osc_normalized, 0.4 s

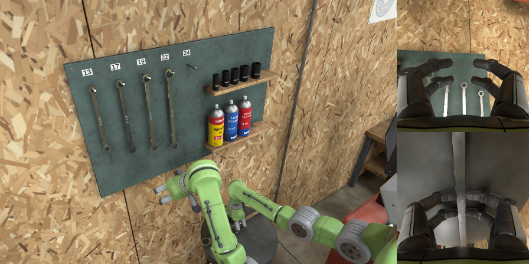R 653 -62 766, 1 0 -100, 100 1 1, 13, tips 18 -17 129, 18 12 129, -18 12 129, -18 -17 129. L 619 269 1221, 70 9 -71, -10 99 2, 33, tips 19 24 131, 18 -25 130, -18 -24 130, -18 24 130. Camera -1 543 1885, 71 -45 -54, -54 -84 -1

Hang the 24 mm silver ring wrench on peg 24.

[0.002, -0.001, 0.057, 0.000, 0.000, 0.000, 1.00, 0.000, 0.061, -0.045, 0.000, -0.082, -0.074, 0.000, -0.082, -0.073, 0.000, 0.082, -0.073, 0.000, 0.000, 0.000, 0.000, 0.000, 0.000, 0.48, 0.000, 0.000, 0.000, 0.000, 0.000, 0.000, 0.000, 0.000, 0.000, 0.000, 0.000, 0.000]
